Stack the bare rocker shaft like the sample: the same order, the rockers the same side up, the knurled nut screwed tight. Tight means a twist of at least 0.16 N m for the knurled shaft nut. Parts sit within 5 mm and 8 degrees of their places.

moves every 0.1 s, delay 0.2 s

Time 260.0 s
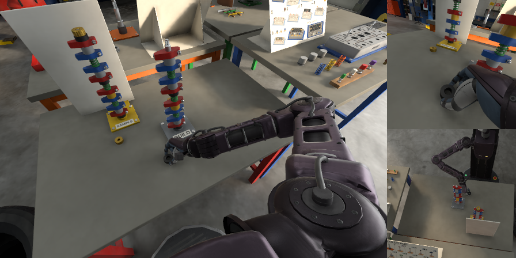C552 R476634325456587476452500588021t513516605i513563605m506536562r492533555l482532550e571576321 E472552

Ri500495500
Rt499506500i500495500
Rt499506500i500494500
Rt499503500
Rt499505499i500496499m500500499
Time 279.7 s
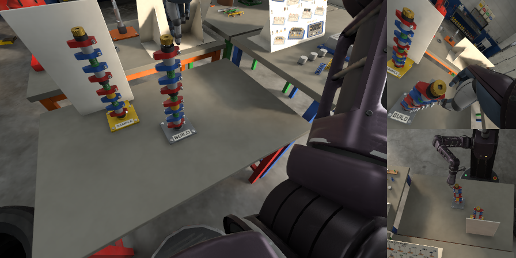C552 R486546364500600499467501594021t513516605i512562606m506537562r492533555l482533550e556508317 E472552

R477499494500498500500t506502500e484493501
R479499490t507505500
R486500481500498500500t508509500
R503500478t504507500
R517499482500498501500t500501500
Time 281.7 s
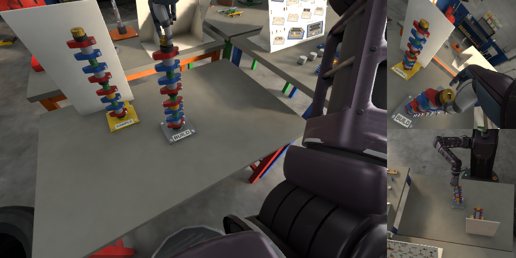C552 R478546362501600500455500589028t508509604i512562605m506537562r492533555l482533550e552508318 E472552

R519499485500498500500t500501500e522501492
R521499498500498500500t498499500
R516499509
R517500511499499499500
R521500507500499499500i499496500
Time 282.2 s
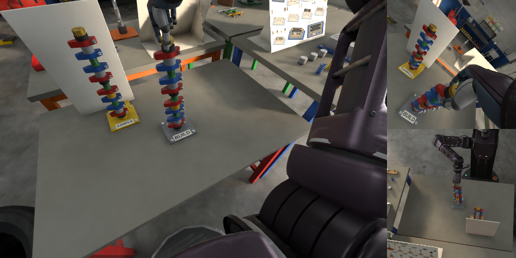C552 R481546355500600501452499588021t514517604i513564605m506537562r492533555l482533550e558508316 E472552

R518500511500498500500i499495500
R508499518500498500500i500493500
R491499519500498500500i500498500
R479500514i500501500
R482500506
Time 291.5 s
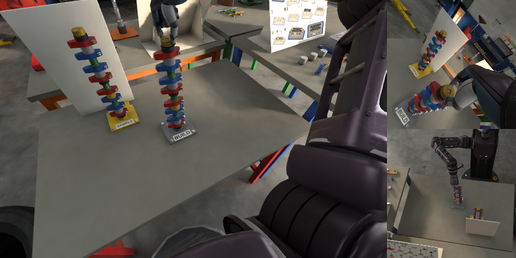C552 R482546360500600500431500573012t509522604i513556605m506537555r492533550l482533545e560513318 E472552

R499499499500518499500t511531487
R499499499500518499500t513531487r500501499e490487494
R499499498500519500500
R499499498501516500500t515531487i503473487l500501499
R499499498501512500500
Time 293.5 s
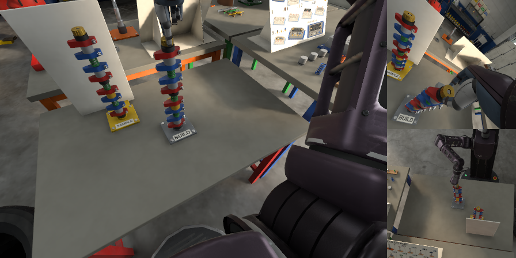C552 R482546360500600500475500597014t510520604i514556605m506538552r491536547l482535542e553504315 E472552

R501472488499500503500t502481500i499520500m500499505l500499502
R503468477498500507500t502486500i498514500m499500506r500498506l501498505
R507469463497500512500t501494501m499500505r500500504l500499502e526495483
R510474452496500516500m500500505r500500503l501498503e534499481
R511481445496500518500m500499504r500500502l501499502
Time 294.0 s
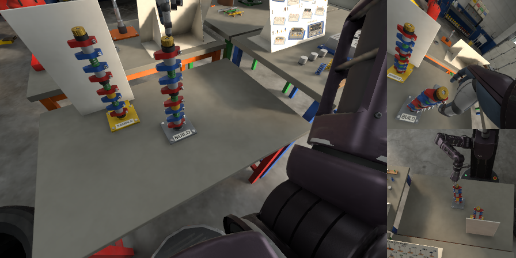C552 R483536356496600499475500597041t512503604i514575605m506537557r491535550l482534545e555502312 E472552

R511487443495500518500l501499502
R509493450495500516500r500500502
R507496458496499513500r500500501l500500501
R504499475497499508500
R501500489r500499501
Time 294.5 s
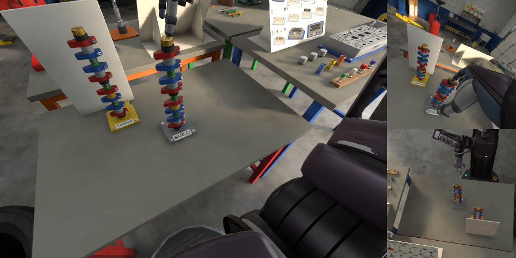C552 R487527332469595493476499597041t512502605i513576605m505536562r491534554l482532549e572505305 E472552

Rl500501501
hold
hold
hold
hold
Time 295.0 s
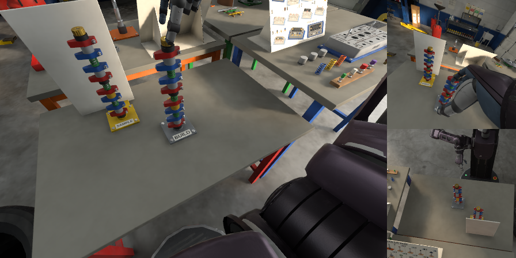C552 R488526326462592491475500597041t512502605i513576605m505536562r492534556l482533550e576507303 E472552

R498500500
hold
hold
R499500499
hold
hold
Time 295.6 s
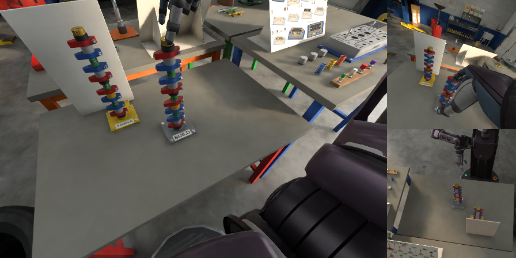C552 R488526326462592490475500597041t512502605i513576605m505536562r492534556l482533550e575507304 E472552

hold
hold
hold
hold
hold
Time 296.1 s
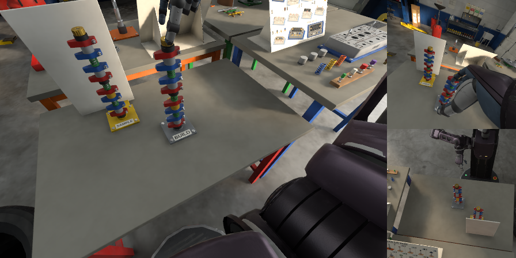C552 R488526326462592490475500597041t512502605i513576605m505536562r492534556l482533550e575507304 E472552

done
